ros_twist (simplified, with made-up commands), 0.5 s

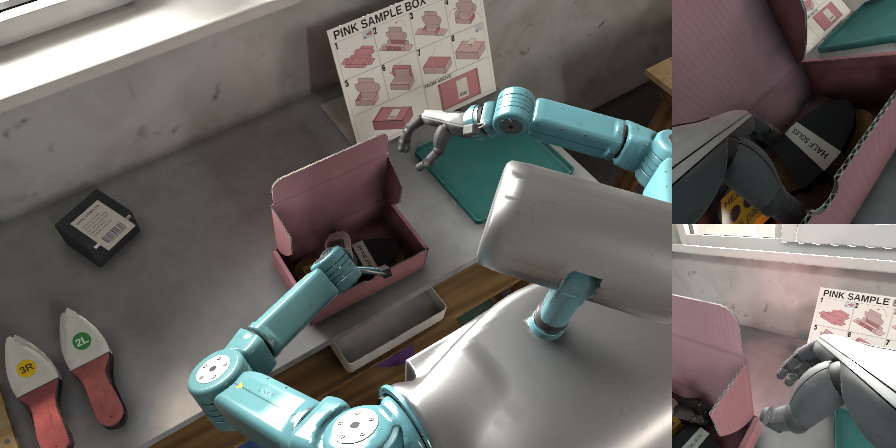R 556 -188 977, 1 59 -81, 100 0 1, 41, tips 16 19 124, 21 75 125, 5 75 125. L 494 1 797, -2 -17 -98, -94 33 -4, 96, tips 15 8 123, 21 -104 125, 4 -105 125. Base. Camera -69 365 1931, 49 -29 -82, -51 -86 0

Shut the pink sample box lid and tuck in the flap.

right_twist: {linear: {x: 0.002, y: 0.028, z: 0.163}, angular: {x: -0.75, y: 0.02, z: -0.02}}
right_gripper: {position: 0.041}
right_thumb: {thumb_x: 0.000, thumb_y: 0.000, thumb_z: 0.000}
right_index: {index_x: 0.000, index_y: 0.000, index_z: 0.000}
right_middle: {middle_x: 0.000, middle_y: 0.000, middle_z: 0.000}
left_twist: {linear: {x: 0.000, y: 0.000, z: 0.000}, angular: {x: 0.00, y: 0.00, z: 0.00}}
left_gripper: {position: 0.082}
left_thumb: {thumb_x: 0.003, thumb_y: 0.002, thumb_z: 0.001}
left_index: {index_x: 0.000, index_y: 0.000, index_z: 0.000}
left_middle: {middle_x: 0.000, middle_y: 0.000, middle_z: 0.000}
cmd_vel: {linear: {x: 0.000, y: 0.000}, angular: {z: 0.000}}
